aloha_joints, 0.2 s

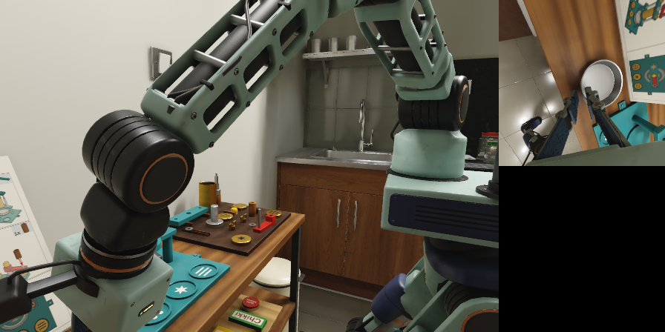R joints -73 59 -10 76 -18 39 -9, 370 549 40, 36 -1 -93, 93 0 36, 18. Torso joints 349. Base. Camera 78 727 339, 45 -88 -17, -89 -46 1
[-1.266, 1.034, -0.172, 1.319, -0.318, 0.683, -0.149, 0.13, 0.349, 0.000, 0.000, 0.000]

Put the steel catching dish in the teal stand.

[-1.260, 1.050, -0.172, 1.311, -0.320, 0.672, -0.148, 0.13, 0.349, 0.000, 0.000, 0.000]
